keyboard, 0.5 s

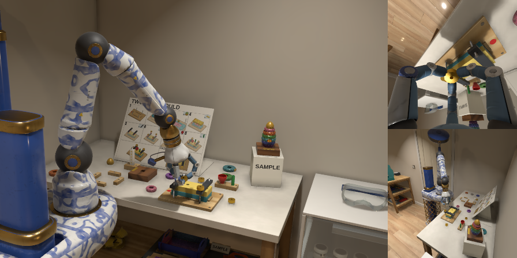R -10 608 1366, 28 95 11, 15 -16 97, 22, tips 0 -20 132, 15 9 132, -17 9 132. Base. Camera 708, 1 29 96, 100 -4 0

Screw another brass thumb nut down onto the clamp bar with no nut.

> a20 f1 w18 k13 q52 j5 x15
